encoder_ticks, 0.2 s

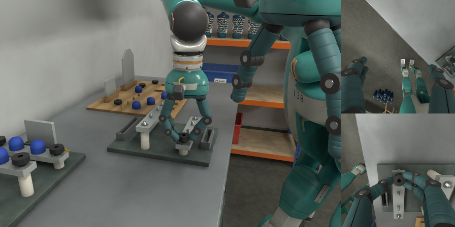R joints 114 46 -95 99 102 -72 111, 467 -59 914, 0 -1 -100, 80 -61 0, 18, tips 0 -17 145, 12 17 146, -12 17 146. L joints 133 69 -106 92 -61 84 -47, 508 232 1076, 0 0 -100, 0 -100 0, 126, tips 0 75 145, 12 -74 147, -12 -74 147. Torso joints 451. Base. Camera 736 435 1180, -40 -84 -36, -91 42 2
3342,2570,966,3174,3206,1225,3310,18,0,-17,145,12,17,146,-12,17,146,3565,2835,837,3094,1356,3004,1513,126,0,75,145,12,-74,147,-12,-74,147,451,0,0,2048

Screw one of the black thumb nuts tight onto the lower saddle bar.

3359,2567,939,3171,3223,1245,3632,3,0,3,136,12,3,140,-12,2,141,3561,2833,836,3094,1355,3002,1513,126,0,75,145,12,-74,147,-12,-74,147,452,0,0,2048
